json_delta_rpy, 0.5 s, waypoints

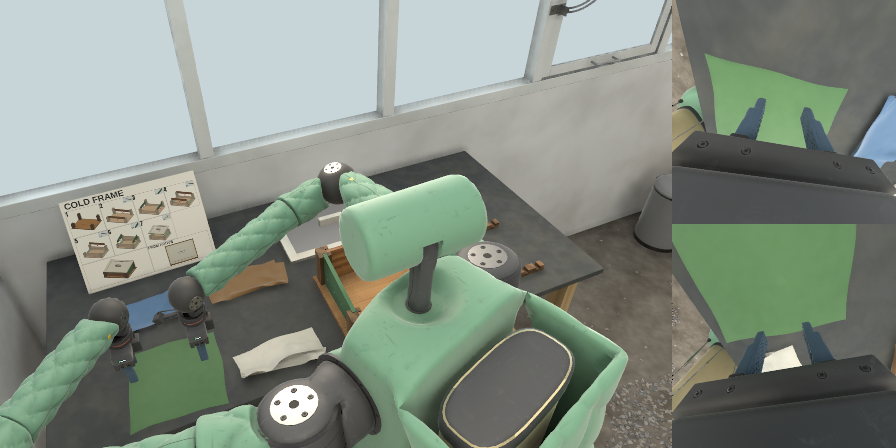R 625 181 84, 0 0 -100, 93 -38 0, 50. L 693 349 80, 0 0 -100, 92 -38 0, 50. Base. Camera -296 488 1235, 58 -51 -63, -67 -74 -3

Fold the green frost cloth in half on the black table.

{"right": {"position": {"x": -8.9, "y": 2.2, "z": -70.9}, "rotation": {"roll": -0.1, "pitch": 0.6, "yaw": 0.0}, "grip": 0.48}, "left": {"position": {"x": -7.1, "y": 2.0, "z": -68.0}, "rotation": {"roll": -0.1, "pitch": 0.1, "yaw": -0.5}, "grip": 0.47}, "base": {"forward": -0.1, "left": 0.0, "turn_left": 0.0}}
